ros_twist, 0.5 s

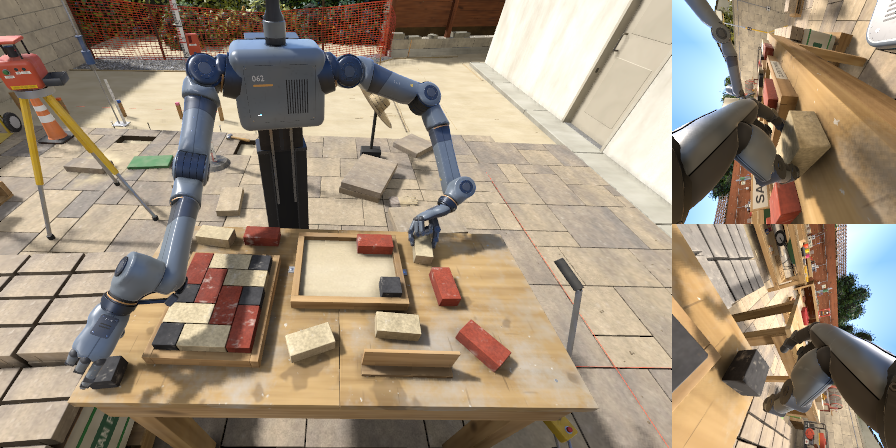R 725 -499 83, -5 -60 -80, 97 -23 11, 50, tips 17 1 123, 28 92 125, 6 44 75, -13 40 66. L 516 394 40, 64 -24 -73, 24 96 -10, 32, tips 14 -13 124, 26 -78 125, 6 -44 67, -13 -40 59. Base. Camera 1111 -86 759, -70 21 -68, 24 97 4

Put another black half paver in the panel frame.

right_twist: {linear: {x: 0.000, y: 0.000, z: 0.000}, angular: {x: 0.00, y: 0.00, z: 0.00}}
right_gripper: {position: 0.050}
right_thumb: {thumb_x: 0.000, thumb_y: 0.000, thumb_z: 0.000}
right_index: {index_x: 0.000, index_y: 0.000, index_z: 0.000}
right_middle: {middle_x: 0.000, middle_y: 0.000, middle_z: 0.000}
right_ring: {ring_x: 0.000, ring_y: 0.000, ring_z: 0.000}
left_twist: {linear: {x: 0.017, y: -0.051, z: 0.136}, angular: {x: 0.00, y: 0.00, z: 0.06}}
left_gripper: {position: 0.017}
left_thumb: {thumb_x: 0.003, thumb_y: 0.000, thumb_z: 0.000}
left_index: {index_x: 0.000, index_y: 0.000, index_z: 0.000}
left_middle: {middle_x: 0.000, middle_y: -0.001, middle_z: -0.005}
left_ring: {ring_x: 0.000, ring_y: -0.001, ring_z: -0.002}
cmd_vel: {linear: {x: 0.000, y: 0.000}, angular: {z: 0.000}}
